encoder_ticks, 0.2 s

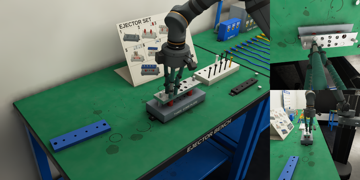R joints 22 14 32 103 -14 52 -29, 505 -284 107, 0 -1 -100, -35 -93 1, 22. Torso joints 761. Base. Camera 790 575 722, -13 -82 -56, -99 16 0
2302,2211,2414,3218,1889,2640,1714,22,761,0,0,2048

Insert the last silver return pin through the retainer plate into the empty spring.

2308,2210,2400,3215,1883,2660,1703,22,761,0,0,2048
